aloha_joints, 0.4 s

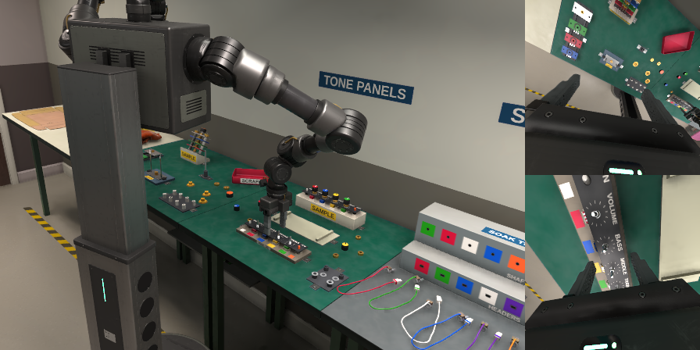R joints 44 55 -96 116 -57 -42 67, 274 -330 56, 0 0 -100, 96 -29 0, 63. L joints 131 35 -133 83 -78 35 130, 564 386 521, 0 0 -100, 0 -100 0, 110. Torso joints 931. Base. Camera -901 -885 778, 82 43 -38, 47 -88 3
[2.294, 0.604, -2.321, 1.455, -1.360, 0.605, 2.263, 1.00, 0.763, 0.954, -1.682, 2.028, -0.987, -0.736, 1.170, 0.57, 0.931, 0.000, 0.000, 0.000]

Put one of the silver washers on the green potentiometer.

[2.297, 0.603, -2.320, 1.459, -1.362, 0.605, 2.266, 1.00, 0.800, 1.126, -1.702, 2.142, -0.958, -0.692, 0.943, 0.29, 0.931, 0.000, 0.000, 0.000]
